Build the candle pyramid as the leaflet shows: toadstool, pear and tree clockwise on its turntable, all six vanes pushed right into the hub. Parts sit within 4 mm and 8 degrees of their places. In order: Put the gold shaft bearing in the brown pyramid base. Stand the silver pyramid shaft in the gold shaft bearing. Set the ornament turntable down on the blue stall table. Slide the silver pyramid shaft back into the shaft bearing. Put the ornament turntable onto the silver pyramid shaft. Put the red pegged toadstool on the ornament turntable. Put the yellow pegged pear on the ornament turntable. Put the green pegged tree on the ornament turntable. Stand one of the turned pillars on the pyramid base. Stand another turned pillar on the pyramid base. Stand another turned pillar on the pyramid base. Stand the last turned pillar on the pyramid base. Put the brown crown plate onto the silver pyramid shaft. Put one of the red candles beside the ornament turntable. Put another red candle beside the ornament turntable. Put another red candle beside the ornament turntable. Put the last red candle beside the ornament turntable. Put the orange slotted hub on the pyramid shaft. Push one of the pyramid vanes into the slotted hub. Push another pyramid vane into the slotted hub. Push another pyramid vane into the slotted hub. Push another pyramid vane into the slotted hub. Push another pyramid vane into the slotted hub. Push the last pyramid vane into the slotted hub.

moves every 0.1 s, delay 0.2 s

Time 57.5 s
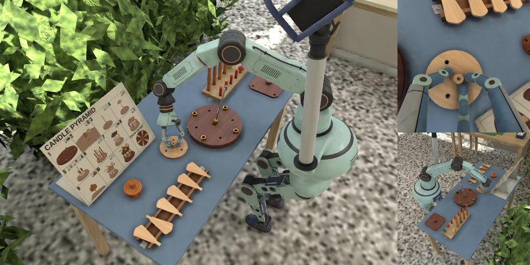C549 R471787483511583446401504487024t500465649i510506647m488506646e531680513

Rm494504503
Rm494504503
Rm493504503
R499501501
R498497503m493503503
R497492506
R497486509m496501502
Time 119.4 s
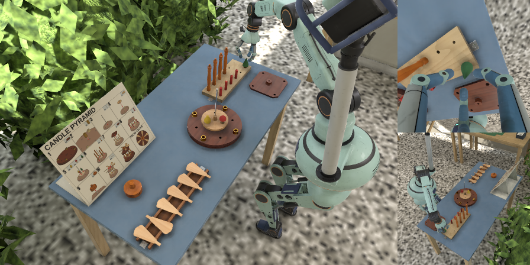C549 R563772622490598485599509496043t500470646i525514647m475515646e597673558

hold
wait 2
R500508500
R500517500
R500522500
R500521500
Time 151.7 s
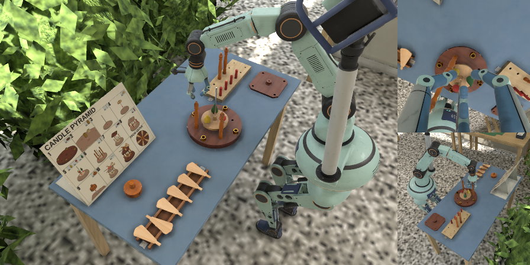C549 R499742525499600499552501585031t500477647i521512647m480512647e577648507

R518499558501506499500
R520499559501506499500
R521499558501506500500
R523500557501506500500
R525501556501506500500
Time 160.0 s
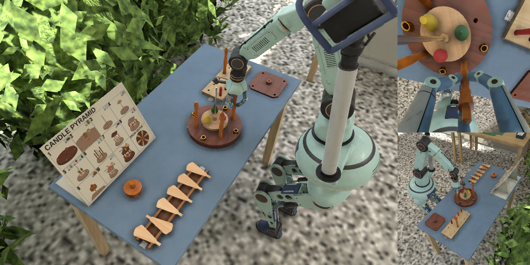C549 R540761521501600501569499572013t500488646i513508646m487508646e597635502

R500504500
R500502500
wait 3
Rt500510495i485492492m514493492
Rt500501500i499500500m501500500
Rt500498500i502501500m498501500
Rt500496500i503502500m497502500
Rt500491500i506503500m494504500
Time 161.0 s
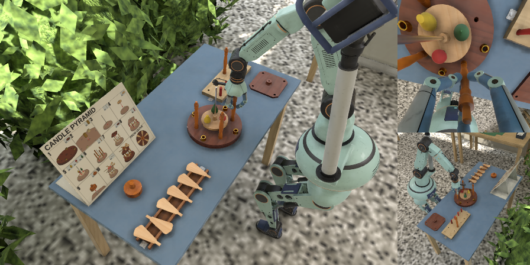C549 R540763521501600501569499572016t500487647i515509647m485509646e596636503

Rt500490500i507503499m493504500
Rt500493500i504502500m497502500
Rt500498500
hold
Ri499500500
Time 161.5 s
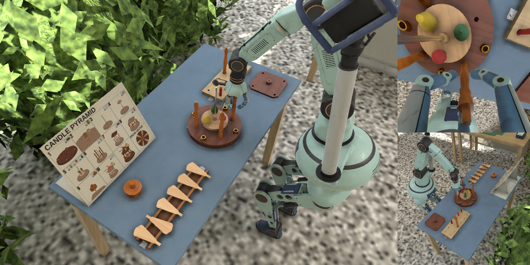C549 R540763521501600501569499572031t500477646i521512647m480512646e595636503

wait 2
R500491500
R500482500
R500476500
R500473500
R500470504500501500500
R499468511500502500500
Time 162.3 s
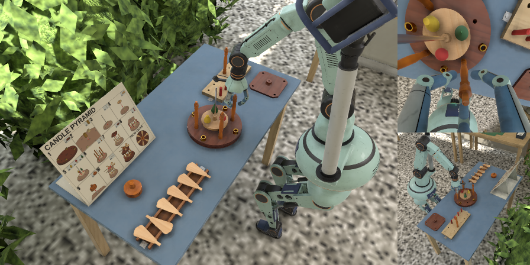C549 R540755521500600501569499572031t500477646i520512647m480512646e602633501

R499469527500505500500
R498473544500508500500
R498480554499510499500
R498486558500511499500
R498490559501511500500
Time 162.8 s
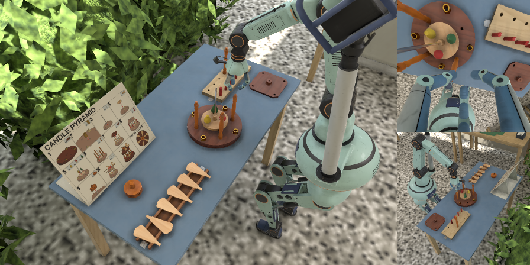C549 R539739535500600501576500565031t500477646i520512647m480512646e605632502

R498493560501511500500
R497496560500512500500
R497499560500512500500
R498502561501511500500
R498504560501511500500
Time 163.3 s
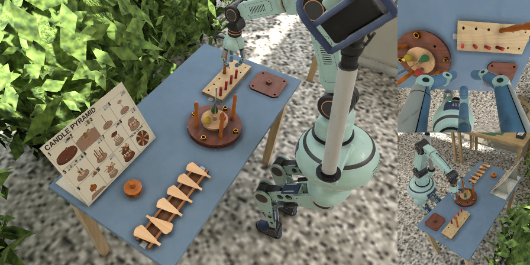C549 R537735567500600499588500547031t500477646i520512647m480512646e596640516

R498508559501511500500
R498513558501511500500
R498519551501510501500
R498523540501508501500
R498521524501505500500
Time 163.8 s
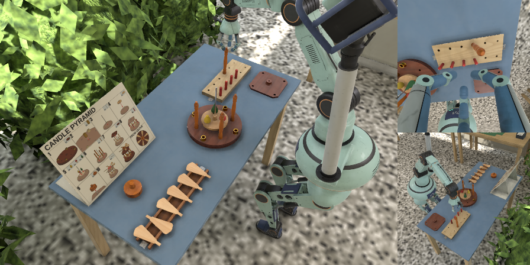C549 R535739599501600499596500528031t500477646i520512647m480512646e588656536

R499518511
R499512503
R500507500
hold
hold
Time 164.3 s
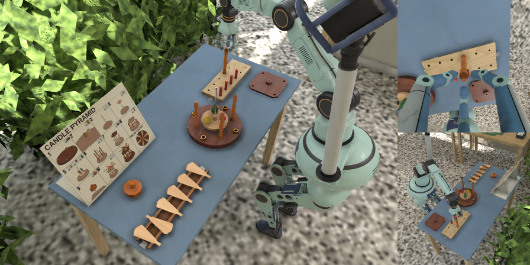C549 R534748608500600499597500523031t500477646i520512647m480512646e585663542

hold
R500501500
hold
hold
hold
R500507500
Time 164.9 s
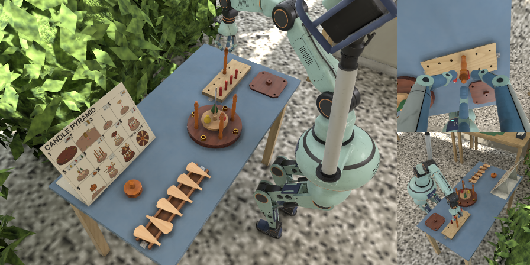C549 R534748608500600500597500523031t500477646i520512647m480512646e585663542

R500516500
R499522500
R499522500
R500522500
R500521500
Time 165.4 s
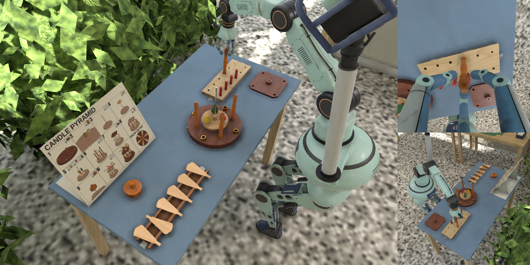C549 R534757608500600500597500523031t500477646i520512647m480512646e584665543

R500516500
R500510500
R500505500
hold
hold
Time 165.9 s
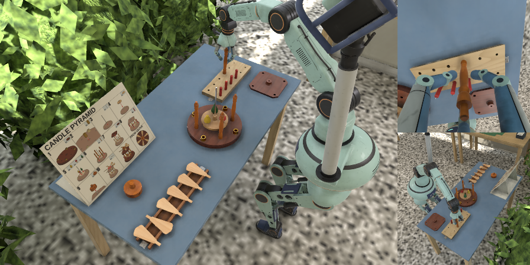C549 R534764608500600500597500523031t500477646i520512647m480512646e583668545

hold
Rt500504500i496497500m503498500
hold
Rt500504500i496497500m503498500
Rt500504500i495497500m503498500
Rt500504500i495497500m503498500
Rt500504500i495497500m503498500
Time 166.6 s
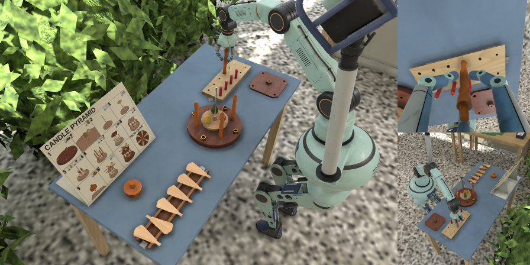C549 R534764608500600500597500523023t500481646i516509647m483510646e583668545

Rt500505500i495497499m504498500
Rt500503498i494497497m504497498
Rt500511494i485491490m514492492
Rt500518489i476486482m523487484
R500497500t500520488i475485481m525486482
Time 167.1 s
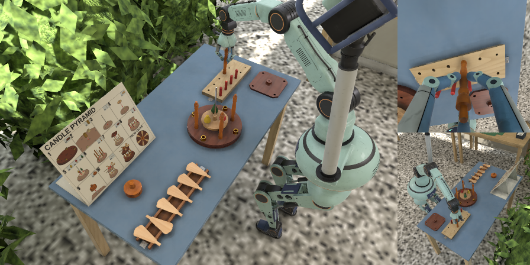C549 R534764608500600500597500523015t500485646i512507647m485508646e583668545

R500490500m524486483
R500485500t500519489
R500485500
R500489500
R500494500
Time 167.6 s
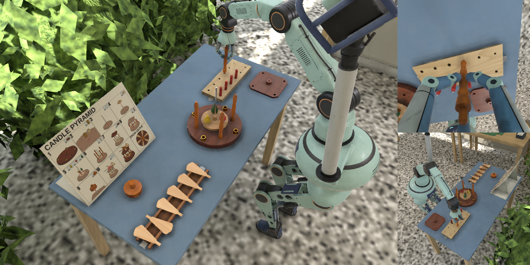C549 R534759608500600500597500523013t500486645i511506646m486508645e584666544

hold
hold
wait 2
R499491497
R497482491500498500500
R493476476500494500500
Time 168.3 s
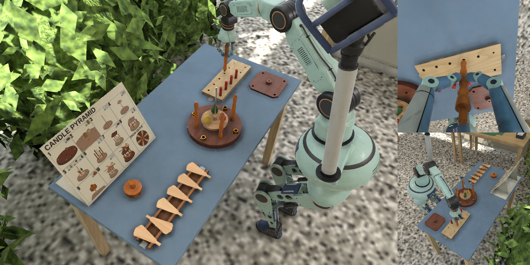C549 R534757608500600500597500523013t500486645i511506646m486508645e584665543

R488476462500491500500
R483480451500489500500
R481486445499487500500
R481492443499486500500
R481496442499487499500
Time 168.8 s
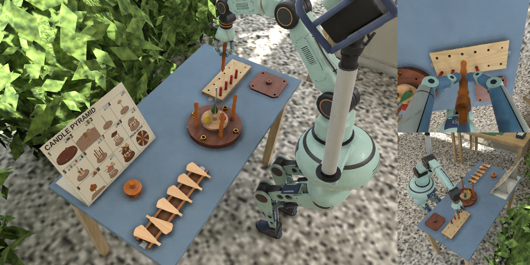C549 R529746590500600500593500537013t500486645i511506646m486508645e586652529

R481499442499487499500
R481502443499487500500
R481507442499486500500
R482512444499487500500
R484518451499489500500
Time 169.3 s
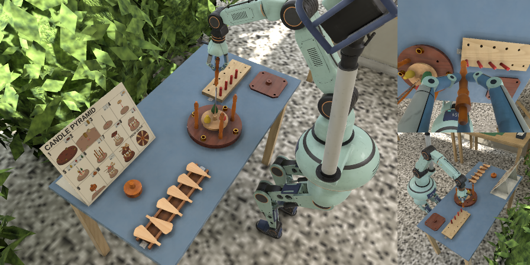C549 R519745558501600500581500559013t500486645i511506646m486508645e585645515

R487523460499491500500
R492522475499494500500
R496518489
R499512497
R500508500
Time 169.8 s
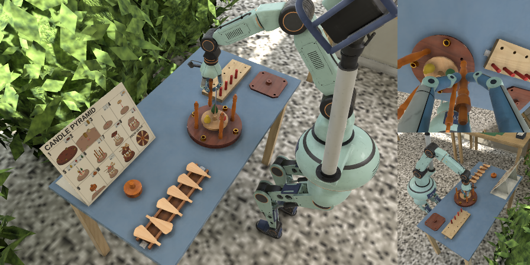C549 R513754537501600500570499572013t500486645i511506646m486508645e581646510

hold
Ri476486483
hold
hold
hold
hold
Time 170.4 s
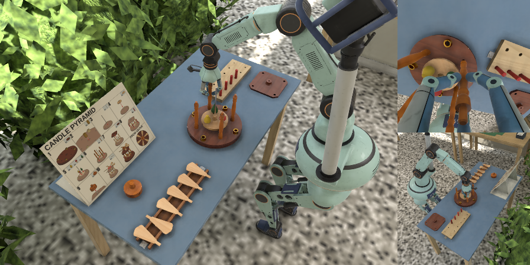C549 R513758536501600499570500572013t500486645i511506646m486508645e580647511

hold
R500502500
R500503500
R500504500
R500505500
R500506500
R500506500
R500506500
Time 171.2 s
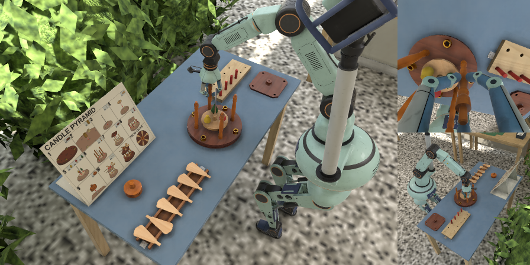C549 R513760536501600499570500572013t500486645i511506646m486508645e579648511

R500506500
R500505500
hold
hold
hold
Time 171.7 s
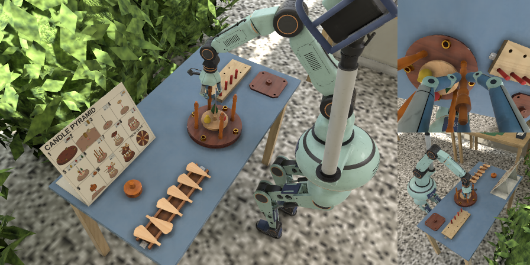C549 R513763536501600499570500572013t500486645i511506646m486508645e578649512

hold
Rt500510495i487493493m513492493
Rt500501500i499500500m501500500
Rt500498500i502501500m498501500
Rt500496500i503502500m497502500
Rt500493500i507504500m495503500
Rt500493500i508505500m494503500
Ri505503500m497501500
hold
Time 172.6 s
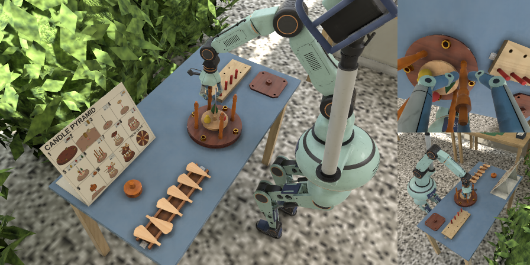C549 R513763536501600499570500572027t500478646i518510646m481511646e578649512

Rt500500501m500500501
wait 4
R500491500t500494500i505503500m496503500
R500482500
R500476500m496502500
R501473500
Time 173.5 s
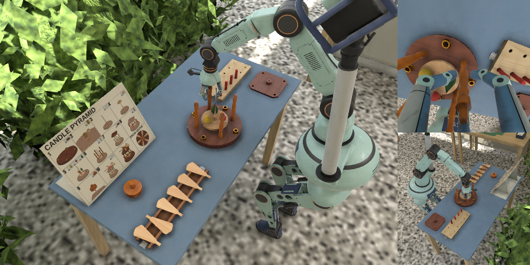C549 R513760537501600499570500572036t500474647i522513646m478513647e579647511

R505471497500502500500
R514473495500504500500
R532484498500508500500
R548496504500511500500
R555506511500512500500
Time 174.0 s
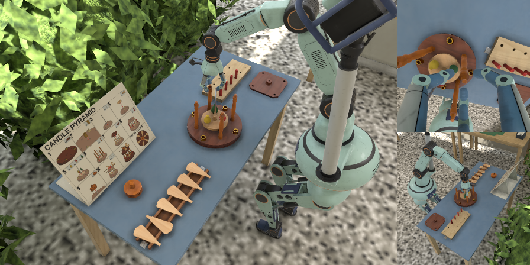C549 R518746535500600500573500569042t500471647i525515646m475514647e590640507

R555512518500512500500
R552515524500511499500
R550517529500511499500
R548519533500510499500
R546520535501509499500
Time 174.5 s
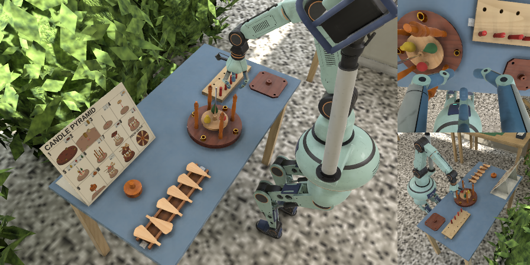C549 R546751545500600499586501551042t500471647i525515646m475514647e602634507

R544520537501509499500
R542520538501508500500
R541521541501507500500
R539521542501507499500
R537522543501507499500
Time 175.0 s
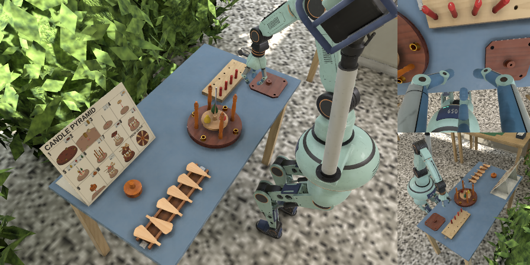C549 R570762565499600499593501536042t500471647i525515646m475514647e604637518

R535523542501506499500
R532524539501505499500
R528523533501504500500
R519519521501503500500
R511514510
